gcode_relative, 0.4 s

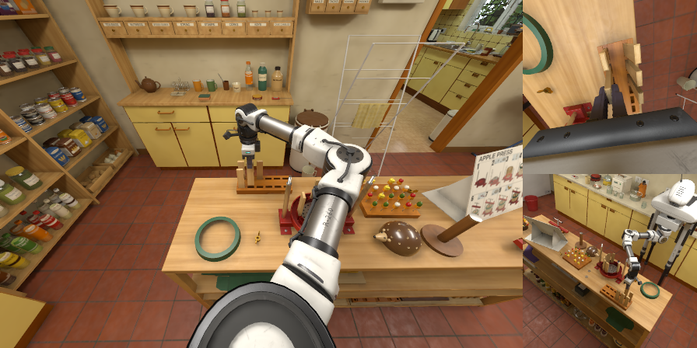R 818 50 175, 0 0 -100, 100 2 0, 9. Base. Head 0 44. Camera 252 0 665, 72 0 -69, 0 -100 0

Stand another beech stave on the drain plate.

G91 G1 X-32.8 Y-75.5 Z33.1 A0.1 B0.2 C9.2 S0.0
